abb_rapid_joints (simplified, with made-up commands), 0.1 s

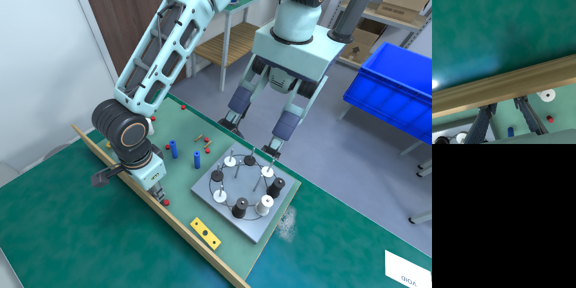R joints 2 70 2 57 -2 53 -1, 679 -19 56, 0 0 -100, 1 -100 0, 30. Torso joints 308. Base. Camera 760 233 589, -49 -34 -80, -63 77 6
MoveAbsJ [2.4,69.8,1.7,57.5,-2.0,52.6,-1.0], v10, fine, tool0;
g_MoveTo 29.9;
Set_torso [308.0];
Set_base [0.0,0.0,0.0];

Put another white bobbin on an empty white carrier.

MoveAbsJ [2.4,69.1,1.7,57.9,-2.0,52.9,-1.0], v30, fine, tool0;
g_MoveTo 0.0;
Set_base [-0.1,-0.1,0.0];
